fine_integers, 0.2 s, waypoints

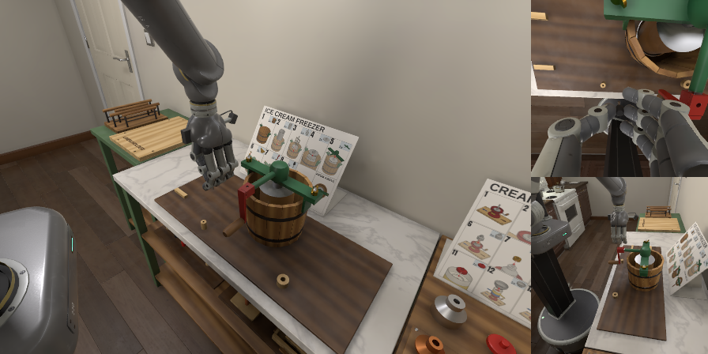R 468 239 232, 1 -3 -100, 30 -95 3, 10, tips 0 -17 175, 30 13 177, 0 16 178, -30 13 177. Base. Camera 274 -313 627, 46 69 -56, 85 -53 4
46750,23946,23231,30759,4667,141,1026,0,-1731,17498,3034,1294,17714,0,1625,17817,-3034,1273,17736,0,0,0

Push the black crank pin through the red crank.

51978,14928,31000,30396,4602,187,0,0,-1454,17412,3034,1368,17700,0,1150,17638,-3034,1351,17722,1,1,-4
